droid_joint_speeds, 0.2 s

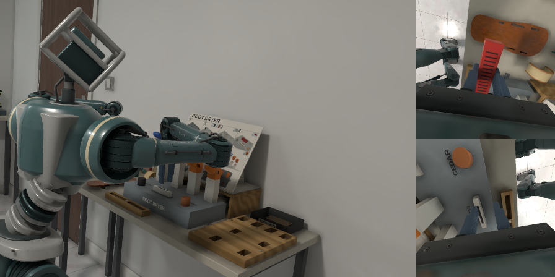R joints 89 23 -83 101 -90 96 -8, 425 -42 140, 0 0 -100, -100 7 0, 32. L joints 105 64 -100 111 -82 91 -47, 420 294 156, -1 0 -100, 100 -7 -1, 27. Torso joints 304. Base. Camera -580 -1017 538, 77 61 -16, 63 -77 11

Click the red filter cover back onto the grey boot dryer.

[0.01, 0.75, 0.12, 0.68, 0.12, 0.08, -0.06, 0.55, -0.09, -0.39, 0.06, 0.06, 0.02, -0.08, 0.44, 1.00, 0.000, 0.000, 0.000, 0.00]
